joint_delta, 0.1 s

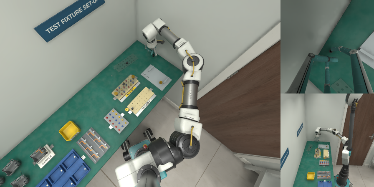R joints 111 40 -115 50 -91 78 75, 764 -439 54, 14 -30 -94, -41 85 -33, 40, tips 0 35 174, 19 11 199, -19 11 200. Torso joints 238. Base. Camera 157 -32 935, 33 -15 -93, -42 -91 0

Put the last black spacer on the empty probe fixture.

R500500500500500500500501t500502499i500500500m500500500 B500500500
